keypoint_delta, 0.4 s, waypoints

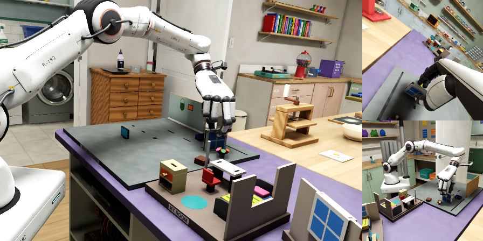R 146 289 996, 1 100 -3, 48 -3 -88, 30, tips 21 41 177, 34 92 178, 9 92 177, -14 57 93, -30 56 85. Base. Camera 378, 2 26 96, 100 -10 0

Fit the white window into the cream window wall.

R500499500505500492496501509t500506500i500496500m499496500r500500499l500500500 B500500500
